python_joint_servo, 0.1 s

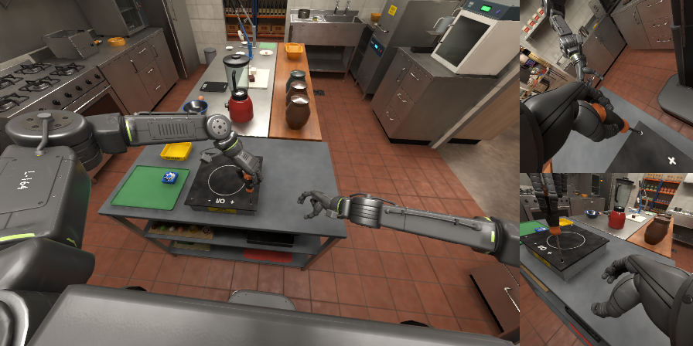R joints 68 63 -106 122 27 -24 89, 418 -117 173, -13 51 -85, 97 25 1, 44, tips 12 11 104, 20 67 105, 5 68 105, -8 34 55, -18 33 50. L joints 91 40 -106 97 124 -55 -68, 459 78 252, 0 0 -100, 33 94 0, 24, tips 12 -20 104, 20 -55 105, 4 -58 105, -9 -36 47, -18 -35 43. Torso joints 916. Base. Head 6 51. Camera 130 7 720, 62 6 -78, 10 -99 0
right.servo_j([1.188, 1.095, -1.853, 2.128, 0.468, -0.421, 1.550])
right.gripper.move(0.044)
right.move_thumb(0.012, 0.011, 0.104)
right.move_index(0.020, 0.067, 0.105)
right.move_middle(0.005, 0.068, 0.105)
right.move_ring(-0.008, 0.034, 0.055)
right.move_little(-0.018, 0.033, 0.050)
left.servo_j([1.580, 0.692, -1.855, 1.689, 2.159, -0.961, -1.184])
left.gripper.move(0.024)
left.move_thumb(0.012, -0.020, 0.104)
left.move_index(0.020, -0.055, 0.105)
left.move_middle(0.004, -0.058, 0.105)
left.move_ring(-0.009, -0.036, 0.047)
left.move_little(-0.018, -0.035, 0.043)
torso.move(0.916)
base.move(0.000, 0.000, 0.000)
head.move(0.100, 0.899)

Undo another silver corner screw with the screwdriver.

right.servo_j([1.181, 1.092, -1.851, 2.122, 0.462, -0.418, 1.552])
right.move_index(0.020, 0.068, 0.105)
right.move_middle(0.005, 0.067, 0.105)
left.servo_j([1.657, 0.755, -1.975, 1.835, 1.976, -0.677, -0.718])
left.gripper.move(0.009)
left.move_thumb(0.014, -0.040, 0.098)
left.move_index(0.019, -0.048, 0.103)
left.move_middle(0.005, -0.046, 0.101)
left.move_ring(-0.009, -0.035, 0.047)
torso.move(0.918)
